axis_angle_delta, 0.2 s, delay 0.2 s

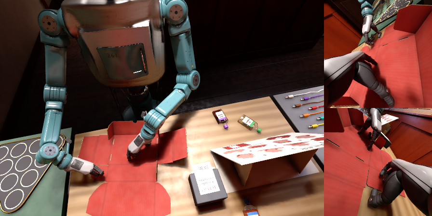R 546 -181 2, 7 16 -99, 38 91 17, 30, tips 16 16 107, 16 78 107, 6 44 75. L 473 18 12, 3 -3 -100, -60 80 -4, 75, tips 15 18 119, 16 -101 125, 6 -44 74. Base. Camera 785 152 808, -57 0 -82, 8 100 -6

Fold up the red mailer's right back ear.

right position: 0.2 1.1 -0.1; rotation: 0.94 -0.33 -0.02 4.5; thumb: -0.1 0.0 0.0; index: 0.0 0.0 0.0; middle: 0.0 0.0 0.0
left position: -0.4 0.4 -1.6; rotation: 0.77 0.64 -0.09 2.6; gripper: 6.0; thumb: 0.0 -0.2 0.1; index: 0.2 1.1 0.2; middle: 0.0 0.0 -0.1
base: 0.0 0.0 0.0
